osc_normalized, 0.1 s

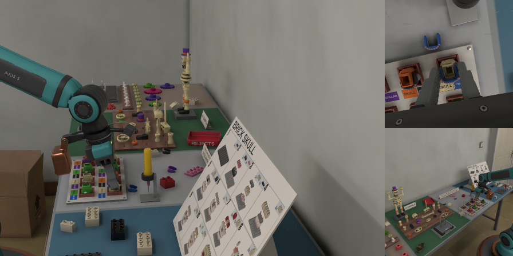R 480 -63 40, 24 2 -97, 8 -100 0, 28. Base. Camera 590 -1406 641, 7 94 -32, 100 -7 0

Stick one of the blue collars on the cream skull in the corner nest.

[0.004, 0.002, -0.022, 0.000, 0.000, 0.000, 0.53, 0.000, 0.000, 0.000]
